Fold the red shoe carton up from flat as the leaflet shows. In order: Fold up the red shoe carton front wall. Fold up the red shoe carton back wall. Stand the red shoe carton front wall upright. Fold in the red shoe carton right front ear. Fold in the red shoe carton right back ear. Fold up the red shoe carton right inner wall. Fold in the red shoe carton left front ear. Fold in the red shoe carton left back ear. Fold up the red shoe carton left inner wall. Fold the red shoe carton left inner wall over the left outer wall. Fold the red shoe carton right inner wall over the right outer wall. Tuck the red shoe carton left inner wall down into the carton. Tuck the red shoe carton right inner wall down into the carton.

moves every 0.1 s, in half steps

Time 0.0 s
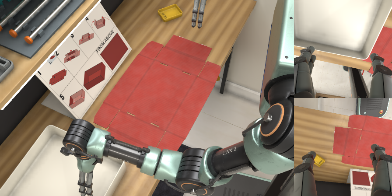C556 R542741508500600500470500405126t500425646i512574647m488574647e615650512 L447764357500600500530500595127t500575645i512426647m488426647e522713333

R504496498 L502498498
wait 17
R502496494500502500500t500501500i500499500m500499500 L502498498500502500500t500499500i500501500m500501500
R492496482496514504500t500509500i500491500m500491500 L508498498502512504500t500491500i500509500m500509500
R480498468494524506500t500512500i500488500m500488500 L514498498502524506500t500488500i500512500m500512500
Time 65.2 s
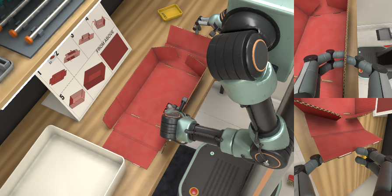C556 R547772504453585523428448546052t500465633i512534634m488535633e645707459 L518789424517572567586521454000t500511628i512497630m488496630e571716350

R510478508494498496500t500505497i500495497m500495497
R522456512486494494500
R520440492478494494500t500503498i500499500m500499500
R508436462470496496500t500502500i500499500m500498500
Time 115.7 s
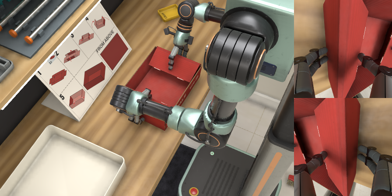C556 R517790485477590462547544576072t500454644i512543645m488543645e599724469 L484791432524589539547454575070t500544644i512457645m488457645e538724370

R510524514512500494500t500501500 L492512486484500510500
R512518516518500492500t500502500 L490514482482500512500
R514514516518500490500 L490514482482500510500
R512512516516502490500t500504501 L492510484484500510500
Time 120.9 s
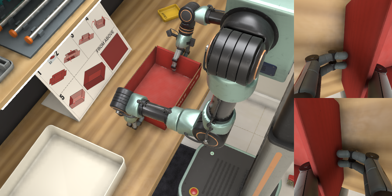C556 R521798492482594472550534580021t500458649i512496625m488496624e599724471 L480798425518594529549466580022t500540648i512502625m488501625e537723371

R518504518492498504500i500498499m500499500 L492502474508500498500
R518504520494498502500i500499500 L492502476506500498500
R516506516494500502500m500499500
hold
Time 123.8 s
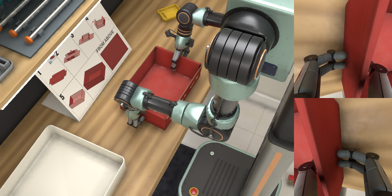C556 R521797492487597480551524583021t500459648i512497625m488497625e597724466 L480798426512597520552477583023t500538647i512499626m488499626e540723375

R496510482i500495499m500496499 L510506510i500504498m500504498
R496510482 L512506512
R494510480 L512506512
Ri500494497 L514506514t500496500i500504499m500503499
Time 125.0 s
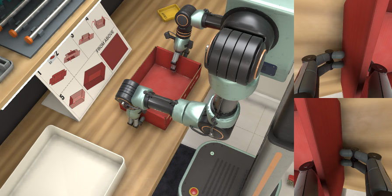C556 R521798491488597481551522583023t500461648i512502628m488501628e596724465 L481798426511598519552478583029t500541647i512495628m488495627e541723376

hold
Lt500503498
Lt500503499
Lt500504499
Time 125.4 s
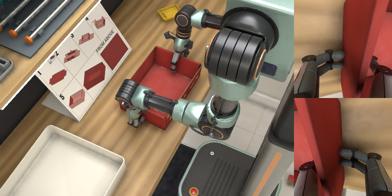C556 R521798491488597481551522583023t500461648i512502628m488501628e595724465 L481798426511598519552478583037t500549644i512495628m488495627e541723376

Lt500504498
hold
R494504482
hold
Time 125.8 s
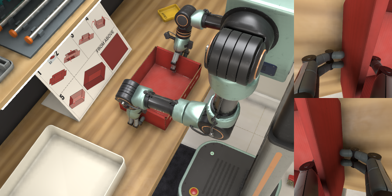C556 R521798490488597481551522583023t500461648i512501628m488501628e595724464 L481798426512598519552478583041t500553642i512495628m488495627e541723376

hold
Lt500491500i500508501m500508501
Lt500488501
Li500508501m500508501
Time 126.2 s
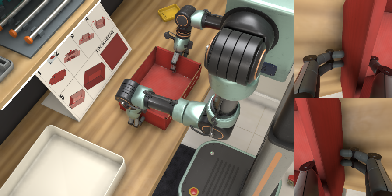C556 R521798490488597481551522583022t500462648i512501628m488501628e595724464 L481798426511598519552478583034t500546643i512495631m488495630e541723376

Li500508501m500508501
Lt500496500i500508501m500508501
Li500508501m500508501
Li500508501m500508501
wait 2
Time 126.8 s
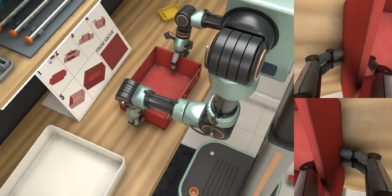C556 R521798490488597481551522583022t500462648i512501628m488501628e595724464 L481798426511598518552478583032t500543644i512494637m488494637e541723376

Rt500490497i500492501m500492501
hold
hold
Rt500496499i500492501m500492501
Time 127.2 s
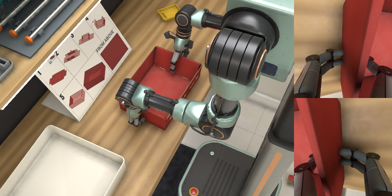C556 R521798491488598481551522583032t500451645i512501631m488500630e595724465 L481798427511598519552478583032t500542643i512494638m488494637e541723377

Rt500497499
Rt500496498i500492501m500492501
Rt500496498i500492501m500492501
hold
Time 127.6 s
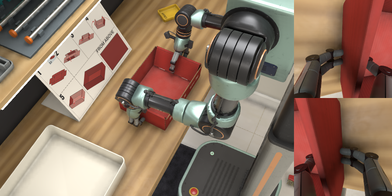C556 R521798491488598482551522583038t500446644i512501636m488501635e595724464 L481798427511598519552478583032t500542643i512494638m488494637e541723377

hold
hold
hold
R492504480494500502500i500495498m500495498 L514504514t500499500i500505498m500505498
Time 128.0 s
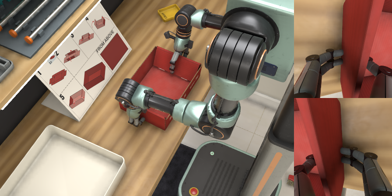C556 R521798491489598482551521583040t500444643i512502638m488502637e595724464 L481798427511598519552478583032t500542643i512494638m488494637e541723377

R492500480t500499501i500499500m500499500 L514502514504500496500t500499500i500501500m500501500
R494498480494500504500t500501500i500499500m500499500 L514502514t500501502i500499500m500499500
R494498482494500504500 Lt500503502i500499499m500499499
Rm500496498 L512504510t500504502i500499499m500499499
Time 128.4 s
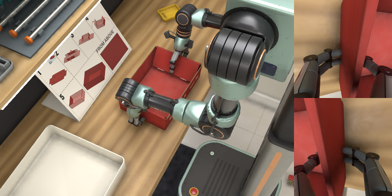C556 R520797490487597479551525583046t500443643i512507640m488507639e596724465 L481797427512597520552477582038t500544645i512489639m488489638e541723377

L510504510t500505501i500496497m500496497
Ri500493497m500493497 Lt500505500i500490494m500490494
Ri500492497m500492497 Lt500504500i500482492m500483493
R498502490t500501499i500492496m500492496 Lt500503500i500483491m500484493
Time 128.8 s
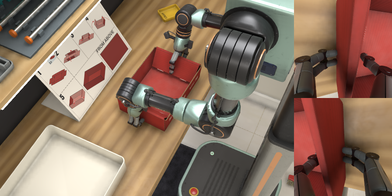C556 R520797489486597478551526582044t500443643i512505639m488505638e596724464 L482798428513597520552476582056t500551645i512478634m488478633e541723377

Rt500499500i500493497m500493497 Lt500495500i500511496m500510496
Rt500499500i500494497 Lt500486500i500523497m500522497
Rt500500501m500496498 Lt500477498i500527495m500528494
Rt500501501 L506498504t500471495i500524491m500525491
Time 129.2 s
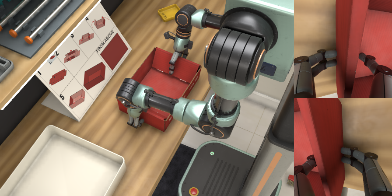C556 R520797489487597478551525582045t500441643i512503639m488503638e596724464 L482798428512597519552477583042t500542645i512483631m488483632e541723377

Rt500502502 Lt500479496i500519491
Ri500492496m500492496 Lt500489498i500516492m500516493
Rt500503501i500491495m500491496 Lt500500501i500511495m500508498
Rt500503501i500490495m500490496 Lt500506501i500508496m500505499
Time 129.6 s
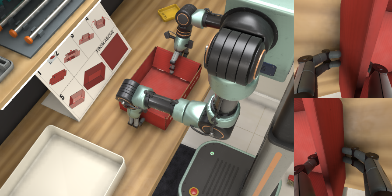C556 R520797489487597479551525583046t500442644i512505639m488505638e596724465 L482798427512597519552477583024t500530644i512489630m488489631e541723377

Ri500489495m500489495 Lt500509501i500507496m500503500
Lt500510501i500506497m500502500
Ri500489494m500489494 Lt500508500i500506496
Ri500489494m500489494 Lt500498500i500510494m500508497
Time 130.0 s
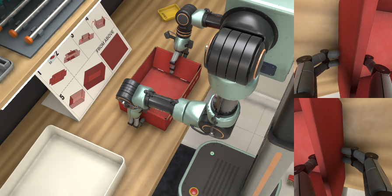C556 R520797489487597479551525582044t500442645i512504639m488504638e596724465 L482798427513597519552477583039t500541645i512485632m488485633e541723377

Ri500489494m500489494 Lt500486498i500515490m500513493
Ri500489494m500489494 Lt500479497i500518489m500516492
Ri500488494m500488494 Li500518488
Ri500488493 Lt500497500i500514492m500508498
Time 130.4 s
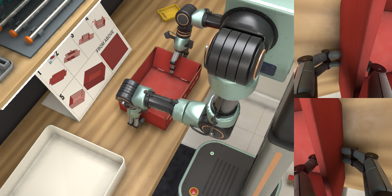C556 R520797490487597479551525583043t500443645i512504639m488503638e596724465 L482798427512597519552477583024t500529644i512488630m488488631e541723377

Rm500488493 Lt500502501i500509497m500508496
Rt500501500i500487493m500487493 Lt500506501i500507498m500506497
Lt500509501i500506498m500505497
Ri500487493m500487493 Lt500509501i500505498m500505497
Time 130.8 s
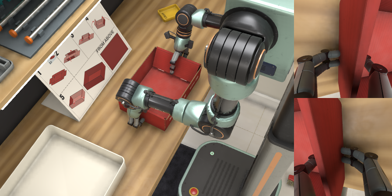C556 R520797490487597479551525583043t500442645i512502638m488502638e596724465 L482798427512597519552477583032t500535645i512486632m488486632e541723377

Lt500501500i500508496m500507496
Ri500488493 Lt500488498i500512494m500512494
Rm500489493 Lt500479495i500516491m500516491
Li500517491
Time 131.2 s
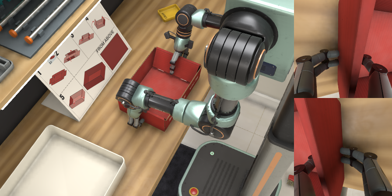C556 R520797490487597479551525583042t500442645i512501638m488501637e596724465 L482798427512597519552477583029t500531644i512485632m488485632e541723377

Lt500492498
Lt500503501i500511495m500511494
Lt500508502i500509497m500509496
Lt500511502i500507498m500507497
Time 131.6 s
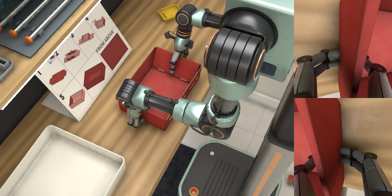C556 R521797490487597479551525583042t500442645i512501638m488501637e596724465 L482798427512597519552477583027t500530644i512486631m488486632e541723377

Ri500489493 Lt500511501i500506498m500505497
R496498492 L506494508t500501500i500508496m500507496
R504498504t500501500 L498486494t500487497i500512493m500512493
R508498512 L492470484504500498500t500478495i500516491m500515491
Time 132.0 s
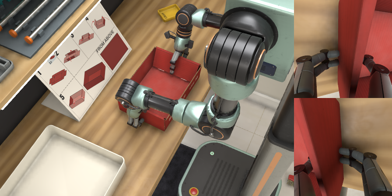C556 R521797490486597478551526582038t500442645i512498635m488497635e597724466 L481797427513597520551476582033t500537645i512487631m488487631e541723376

R508498508m500494496 L496450486506500496500t500481496i500513494m500512494
Ri500498498m500498498 L498432490510500494500t500483489i500514496m500513496
Rt500502500i500504502m500505503 L496424490512500492500i500513497
Ri500509505m500508505 L490426482516500490500i500514495m500514495
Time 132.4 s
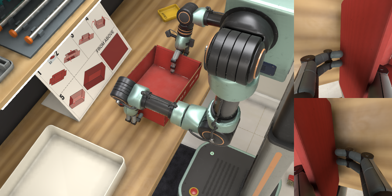C556 R521797491486596478550526582034t500441644i512492632m488493632e598724467 L480785424516596525550470581021t500530641i512492631m488492631e541723371

Ri500509505m500508505 L482432470520500488500t500487493i500515493m500514493
Rt500505501i500506504m500506503 L476444462518500488500t500487494i500513492m500512493
Rm500503502 L474462460516500490500t500486495i500509495m500508496
Rt500515503 L476480466512500494500t500486495i500504498m500502499
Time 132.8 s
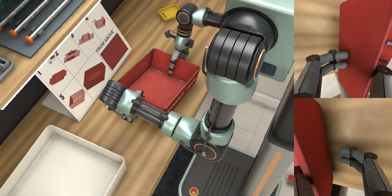C556 R520797490486596477551527582056t500427641i512501637m488501636e597724466 L477774419522591535548458577015t500535641i512503626m488503626e533723359

Rt500521504 L484490474508500496500t500488495m500502500
Rt500525505 L490492484506500496500t500489496m500500501
Rt500528505 L492494488t500490496i500499501
Rt500528505 L492494488t500489496m500499500
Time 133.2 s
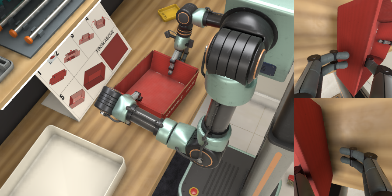C556 R520797490486596477550527582055t500429642i512501637m488501637e597724466 L476774417524589538547455576018t500538642i512504626m488503627e531723355

Rt500527505 Lt500489496i500498501m500499500
Rt500525504 Lt500489496m500498500
Rt500518503 Lt500491495i500496501m500496501
Rt500506501 Lt500497495i500487502m500487502
